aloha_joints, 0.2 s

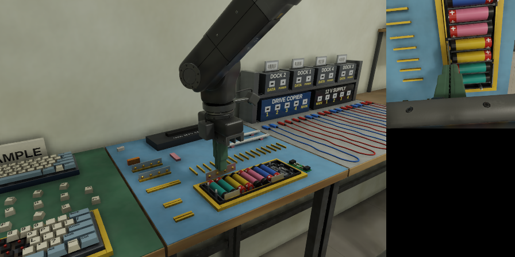R joints -23 31 102 -4 48 116, 462 88 50, 0 -6 -100, -100 1 0, 1. Torso joints 429. Base. Camera 17 410 337, 82 -46 -34, -50 -87 -2
[-0.401, 0.540, 1.788, -0.068, 0.837, 2.024, 0.00, 0.429, 0.000, 0.000, 0.000]

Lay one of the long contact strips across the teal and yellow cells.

[-0.402, 0.554, 1.796, -0.069, 0.814, 2.027, 0.00, 0.429, 0.000, 0.000, 0.000]
